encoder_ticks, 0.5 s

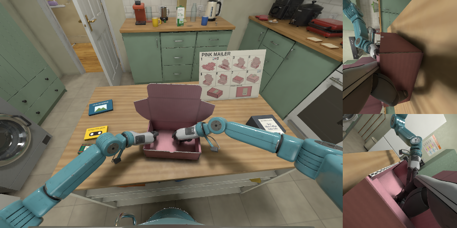R joints 56 35 -79 89 98 -33 -65, 450 -35 816, 17 26 -95, -2 96 26, 0, tips 12 43 121, 23 47 125, 4 50 125. L joints 17 33 -36 107 46 -37 -72, 481 110 830, 71 -5 -70, 1 100 -7, 9, tips 16 -35 123, 21 -59 124, 5 -59 124. Torso joints 326. Base. Head 0 49. Camera 136 -1 1380, 66 0 -75, 0 -100 0
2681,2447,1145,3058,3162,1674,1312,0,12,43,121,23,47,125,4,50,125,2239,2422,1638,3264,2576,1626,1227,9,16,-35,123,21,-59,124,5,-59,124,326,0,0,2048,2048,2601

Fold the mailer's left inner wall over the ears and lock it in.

2680,2442,1142,3049,3162,1670,1309,0,12,43,121,25,51,126,4,49,125,2246,2431,1612,3218,2622,1693,1153,10,16,-34,123,21,-60,124,5,-60,124,324,0,0,2048,2048,2601
